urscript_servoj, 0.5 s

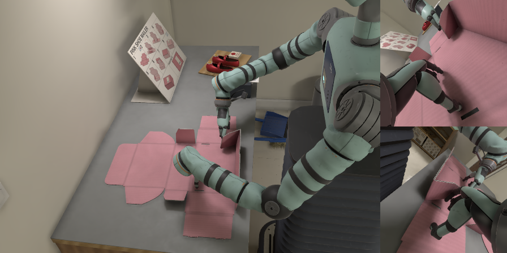R joints 31 38 -42 99 95 -83 -14, 383 -115 36, -9 -6 -99, 11 99 -7, 42, tips 12 2 98, 12 76 99, 5 37 62. L joints 31 16 -22 77 83 -90 -31, 466 82 12, 1 -1 -100, -16 99 -1, 58, tips 14 10 102, 13 -84 105, 5 -37 63. Torso joints 343. Base. Camera 255 884 937, 20 -74 -64, -98 -19 -8
servoj([0.5363, 0.6701, -0.7338, 1.7320, 1.6506, -1.4412, -0.2509]) # right
rq_move(123) # right
set_thumb([0.012, 0.002, 0.098]) # right
set_index([0.012, 0.076, 0.099]) # right
set_middle([0.005, 0.037, 0.062]) # right
servoj([0.5332, 0.2790, -0.3790, 1.3439, 1.4502, -1.5642, -0.5469]) # left
rq_move(73) # left
set_thumb([0.014, 0.010, 0.102]) # left
set_index([0.013, -0.084, 0.105]) # left
set_middle([0.005, -0.037, 0.063]) # left
set_torso([0.343])
set_base([0.000, 0.000, 0.0000])

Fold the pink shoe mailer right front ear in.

servoj([0.6152, 0.5894, -0.8270, 1.6206, 1.8271, -1.5434, -0.2443]) # right
rq_move(122) # right
set_index([0.013, 0.077, 0.099]) # right
servoj([0.5300, 0.2722, -0.3826, 1.3196, 1.4322, -1.5504, -0.5615]) # left
rq_move(119) # left
set_thumb([0.017, 0.006, 0.103]) # left
set_index([0.013, -0.074, 0.107]) # left
set_base([0.000, 0.000, 0.0001])
